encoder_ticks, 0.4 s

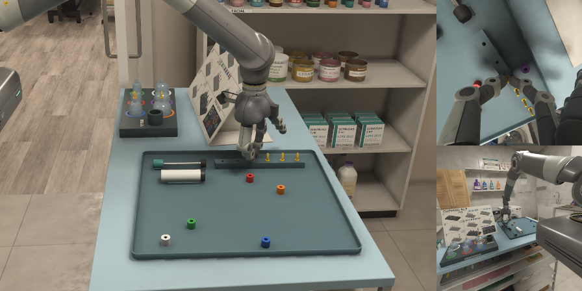R joints -15 58 -15 72 6 58 -78, 748 95 50, 6 7 -100, 56 83 9, 2, tips 0 -16 176, 30 123 158, 0 9 178, -30 123 158. Torso joints 834. Base. Camera 546 -1118 703, 8 88 -46, 100 -7 3
1873,2704,1873,2866,2121,2709,1159,2,0,-16,176,30,123,158,0,9,178,-30,123,158,834,0,0,2048

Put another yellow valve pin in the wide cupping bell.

1873,2700,1873,2867,2120,2712,1159,0,0,-7,172,30,110,169,0,-2,173,-30,110,168,834,0,0,2048
